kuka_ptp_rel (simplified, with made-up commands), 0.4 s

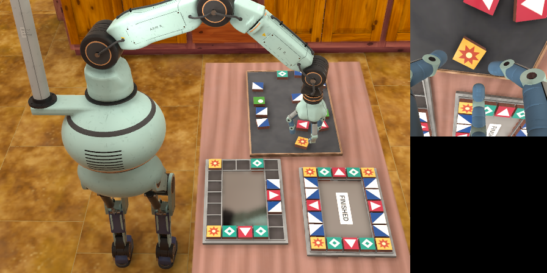R joints 96 62 69 10 49 7, -95 -635 825, -1 -1 -100, -33 -94 2, 50, tips 0 -53 147, 20 12 146, -20 12 146. Torso joints 277. Base. Camera -1450 -435 2104, 72 7 -69, 6 -100 -4

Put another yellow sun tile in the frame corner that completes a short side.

PTP_REL {A1 -0.47, A2 0.66, A3 -0.41, A4 -0.05, A5 -0.27, A6 1.28}
GRIP(49.5)
